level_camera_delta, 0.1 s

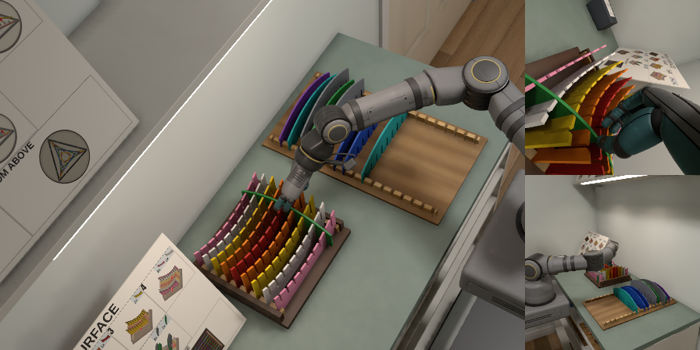R -129 1326 805, -33 94 11, -56 -10 -82, 11, tips 12 26 104, 18 50 105, 4 51 104. Base. Camera 1453, -11 83 55, 99 14 0

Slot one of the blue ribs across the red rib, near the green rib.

R507463511500508499499t500501499i500502500m500501501 B500500500
